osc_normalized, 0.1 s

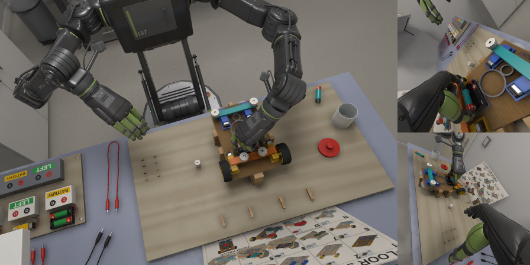R 491 -137 1060, 0 0 -100, 71 70 0, 96, tips 15 -12 123, 21 106 124, 4 106 125, -13 107 122, -28 104 102. L 623 180 948, 24 1 -97, -3 100 0, 40, tips 15 -9 124, 15 -83 125, 6 -45 62, -10 -43 56, -22 -42 51. Base. Camera 930 26 1712, -46 2 -89, 26 96 -11

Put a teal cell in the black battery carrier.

[0.000, 0.000, 0.000, 0.000, 0.000, 0.000, -1.00, 0.000, 0.000, 0.000, 0.000, 0.000, 0.000, 0.000, 0.000, 0.000, 0.000, 0.000, 0.000, 0.000, 0.000, 0.000, -0.001, 0.001, 0.003, 0.000, 0.000, 0.000, 0.47, -0.003, 0.038, 0.006, -0.004, -0.038, 0.007, 0.000, 0.000, 0.000, 0.000, 0.000, 0.000, 0.000, 0.000, 0.000, 0.000, 0.000, 0.000]
